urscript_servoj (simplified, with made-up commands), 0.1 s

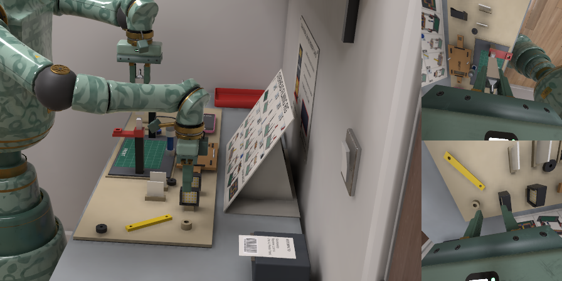R joints 77 40 -80 67 107 -99 57, 571 -313 103, 0 0 -100, 0 100 0, 42. L joints 86 -8 -71 78 128 -137 -135, 424 -100 262, 0 1 -100, -100 -1 0, 22. Torso joints 357. Base. Camera 656 -1549 741, -3 92 -39, 100 5 4
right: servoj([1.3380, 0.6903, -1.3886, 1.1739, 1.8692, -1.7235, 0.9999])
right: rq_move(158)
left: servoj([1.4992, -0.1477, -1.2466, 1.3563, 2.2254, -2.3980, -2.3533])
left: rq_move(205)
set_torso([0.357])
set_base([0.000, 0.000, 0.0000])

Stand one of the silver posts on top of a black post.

right: servoj([1.3364, 0.7014, -1.3847, 1.1721, 1.8706, -1.7240, 0.9861])
left: servoj([1.4919, -0.1648, -1.2446, 1.3454, 2.2012, -2.3940, -2.3616])
left: rq_move(228)
set_base([0.000, 0.000, 0.0003])
